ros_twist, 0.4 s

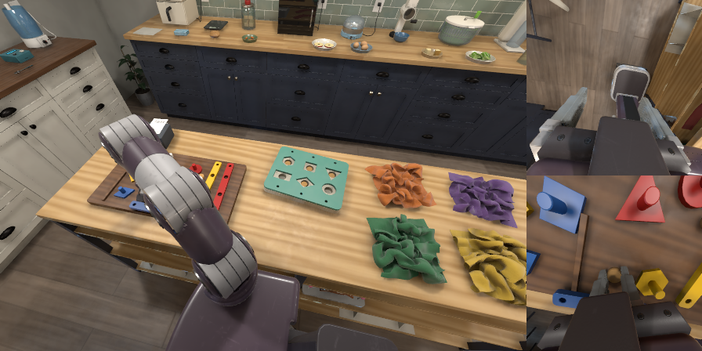R 447 -453 42, 3 -7 -100, -90 -45 1, 25. L 317 231 186, 0 0 -100, 0 -100 0, 94. Base. Head -78 51. Camera -42 -75 752, 13 -61 -78, -98 -21 0

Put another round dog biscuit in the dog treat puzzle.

right_twist: {linear: {x: -0.056, y: -0.016, z: 0.115}, angular: {x: 0.00, y: 0.00, z: -0.11}}
right_gripper: {position: 0.022}
left_twist: {linear: {x: 0.000, y: 0.000, z: 0.000}, angular: {x: 0.00, y: 0.00, z: 0.00}}
left_gripper: {position: 0.094}
cmd_vel: {linear: {x: 0.000, y: 0.000}, angular: {z: 0.000}}
head: {pan: 0.00, tilt: 0.00}
